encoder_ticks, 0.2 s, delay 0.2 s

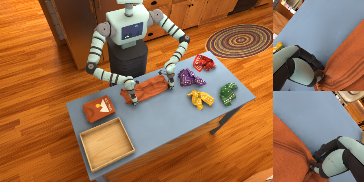R joints 57 49 -64 93 67 -78 82, 534 -188 853, -17 0 -99, 99 0 -17, 0, tips 14 34 103, 20 47 104, 3 47 105. L joints 61 45 -68 94 67 -81 91, 524 143 854, -17 0 -99, -99 0 17, 0, tips 10 -38 102, 18 -46 105, 2 -47 105. Torso joints 283. Base. Camera 1202 -522 2098, -50 27 -82, 43 90 3
2694,2607,1325,3109,2814,1156,2986,0,14,34,103,20,47,104,3,47,105,2739,2560,1270,3121,2809,1125,3079,0,10,-38,102,18,-46,105,2,-47,105,283,0,0,2048

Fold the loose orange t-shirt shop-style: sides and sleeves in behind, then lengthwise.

2691,2651,1338,3197,2812,1124,3038,0,16,57,92,17,33,98,4,39,101,2745,2597,1279,3206,2814,1082,3128,0,16,-57,91,16,-30,97,4,-39,101,283,0,0,2048
